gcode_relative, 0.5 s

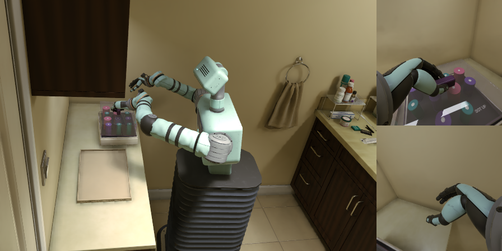R 437 -522 1019, 72 9 -68, 13 -99 0, 44, tips 13 11 105, 18 67 105, 3 68 106. L 499 -297 1003, 17 -61 -78, -98 -15 -9, 13, tips 13 -26 104, 18 -52 105, 3 -52 104. Base. Camera 432 1388 2013, -16 -83 -53, -99 10 14

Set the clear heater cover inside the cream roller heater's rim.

T1 G91 G1 X0.1 Y0.3 Z0.1 A0.0 B0.0 C0.0 S44.9
T2 G91 G1 X-4.5 Y-7.5 Z-5.9 A-1.1 B1.7 C0.0 S0.4
